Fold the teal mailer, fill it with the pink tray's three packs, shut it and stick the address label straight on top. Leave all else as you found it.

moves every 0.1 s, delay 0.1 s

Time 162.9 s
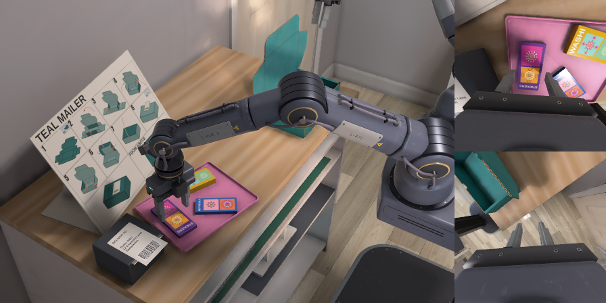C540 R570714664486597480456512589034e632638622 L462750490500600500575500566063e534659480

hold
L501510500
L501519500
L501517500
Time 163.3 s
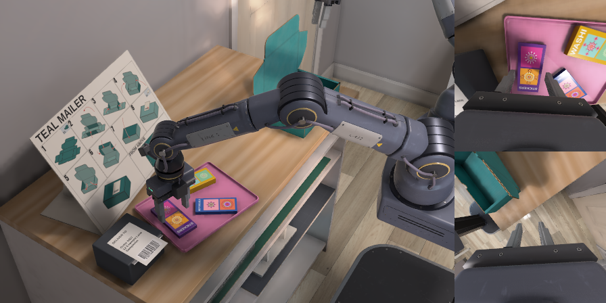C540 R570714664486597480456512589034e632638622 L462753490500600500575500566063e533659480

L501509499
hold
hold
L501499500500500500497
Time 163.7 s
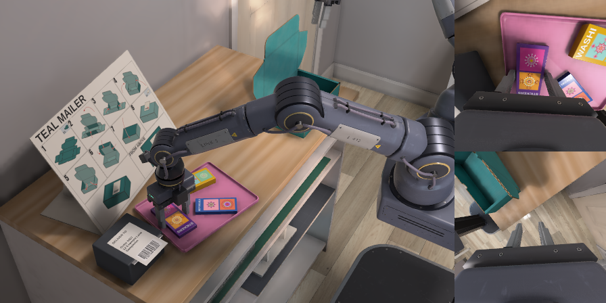C540 R570714664486597480456512589034e632638622 L462756490500600500575500566063e532662480

hold
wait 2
L501499500500500500497
hold
L501499500500500500497
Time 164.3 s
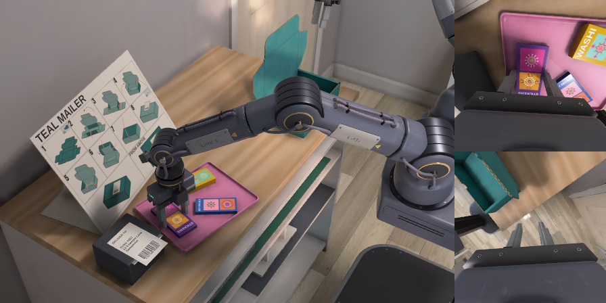C540 R570714664486597480456512589034e632638622 L462756490500600500575500566057e532662480

hold
L501499500500500500497
hold
hold
L501487500
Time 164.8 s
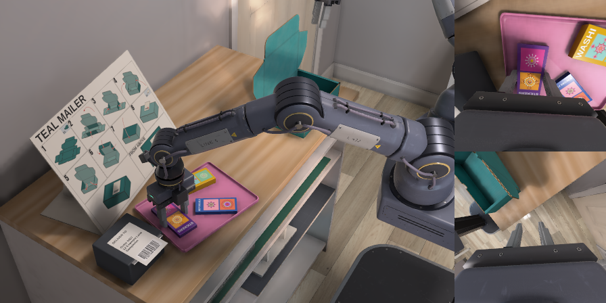C540 R570714664486597480456512589034e632638622 L462756490500600500575500566054e532662480

L502473501
L509459510
L518455520500499500500
L529465533500497500500
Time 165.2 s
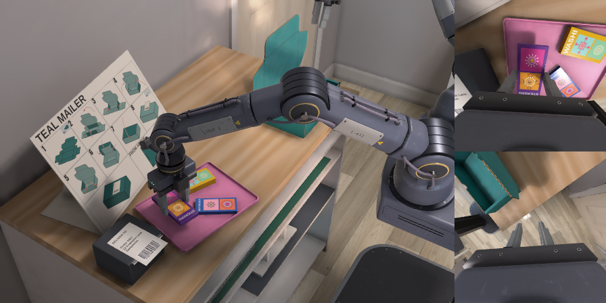C540 R570714664486597480456512589034e632638622 L464745493500600500575500566054e535657481

L538482541500496500500
L543494546500495500500
L544496547500495500500
L543495545500495500500
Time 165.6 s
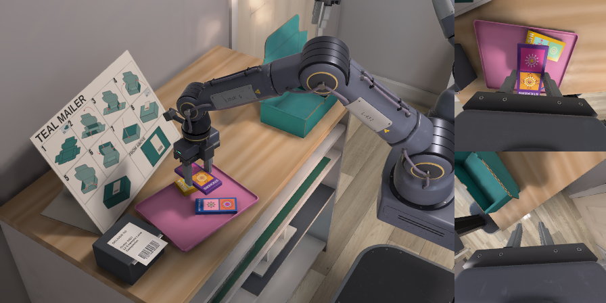C540 R570715664486597480456512589034e632638622 L480737510500600500570500571054e544643486

L543495546500495499500
L543495547500495499500
L542496545500495500500
L544496546501495500500
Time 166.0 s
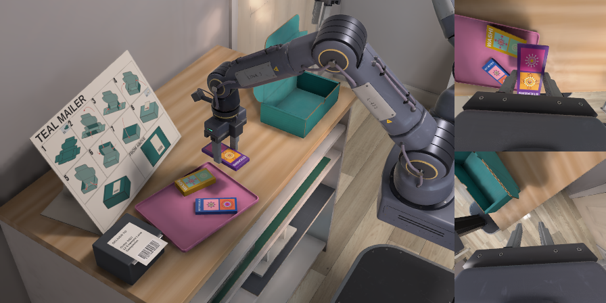C540 R570715664486597480456512589034e632638622 L497736529500600500565500576054e552635493

L543496546501495500500
L543495546500495499500
L542496545500495499500
L542496547500496500500
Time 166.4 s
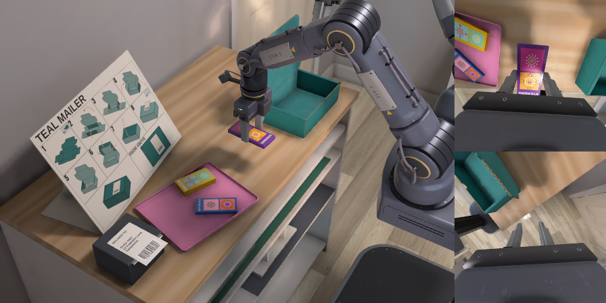C540 R570715664486597479456512589034e632638622 L515734549500600500559500581054e558631501

L541496548500496500500
L537497549
L535498550
L534498551
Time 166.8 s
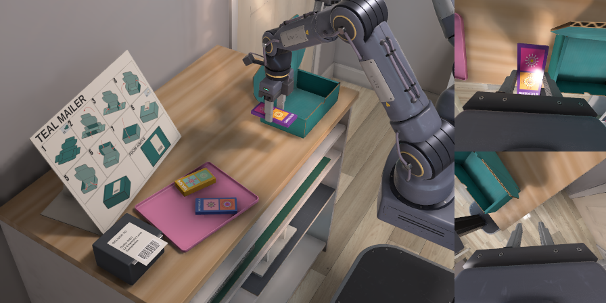C540 R570715664486597480456512589034e632638622 L531733570500600499555501583054e564630513

L534498552501500500500
L535498553
L534499552
L533499551
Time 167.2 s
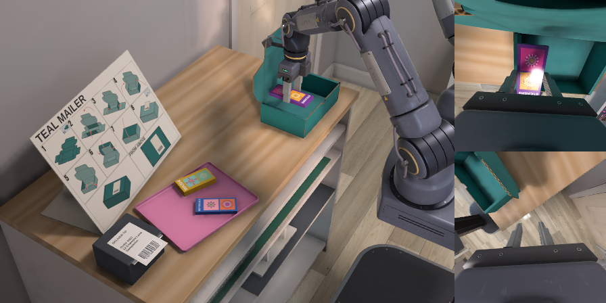C540 R570715664486597479456512589034e632638622 L545733592500600500555500583054e569634527

L533501550
L526516542
L519534533
L509548518
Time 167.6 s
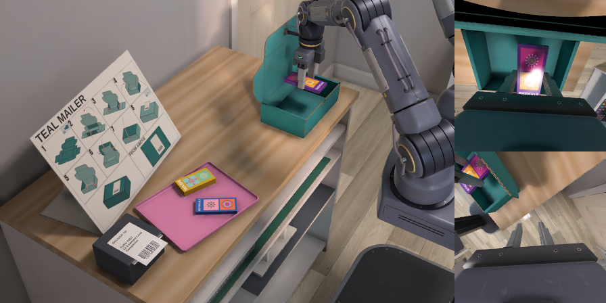C540 R570715664486597479456512589034e632638622 L557737612500600499555500583054e575642542

L503550506
L499538499
L499521498501500500511
L499509498
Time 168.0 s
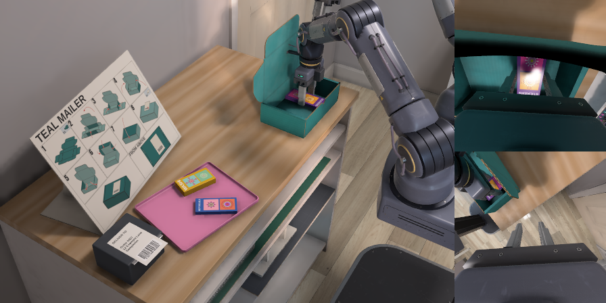C540 R570715664486597479456512589034e632638622 L558755616500600500555500583054e575653551

hold
hold
hold
hold
